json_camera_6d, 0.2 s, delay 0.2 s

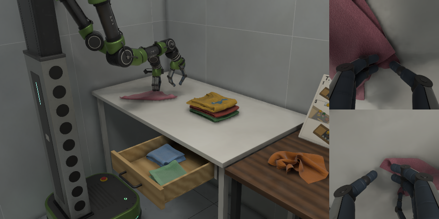R 72 -155 1930, -2 91 41, -93 13 -33, 26, tips 0 -22 145, 12 21 147, -12 21 146. L -45 -124 2068, 2 96 27, 27 -26 93, 21, tips 0 19 145, 12 -19 146, -12 -18 146. Base. Camera 1479, -5 -92 -38
{"right": {"position": [0.072, -0.155, 1.930], "rotation": [0.356, 0.390, -0.849, -0.934, 0.125, -0.334], "gripper": 0.026, "thumb": [0.000, -0.022, 0.145], "index": [0.012, 0.021, 0.147], "middle": [-0.012, 0.021, 0.146]}, "left": {"position": [-0.045, -0.124, 2.068], "rotation": [-0.963, -0.057, 0.263, 0.269, -0.262, 0.927], "gripper": 0.021, "thumb": [0.000, 0.019, 0.145], "index": [0.012, -0.019, 0.146], "middle": [-0.012, -0.018, 0.146]}, "base": [0.000, 0.000, 0.000]}

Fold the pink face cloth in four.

{"right": {"position": [0.072, -0.155, 1.930], "rotation": [0.356, 0.390, -0.849, -0.934, 0.125, -0.334], "gripper": 0.027, "thumb": [0.000, -0.022, 0.145], "index": [0.012, 0.021, 0.147], "middle": [-0.012, 0.021, 0.146]}, "left": {"position": [-0.047, -0.119, 2.063], "rotation": [-0.963, -0.060, 0.263, 0.268, -0.285, 0.920], "gripper": 0.046, "thumb": [0.000, 0.033, 0.146], "index": [0.012, -0.031, 0.147], "middle": [-0.012, -0.032, 0.147]}, "base": [0.000, 0.000, 0.000]}
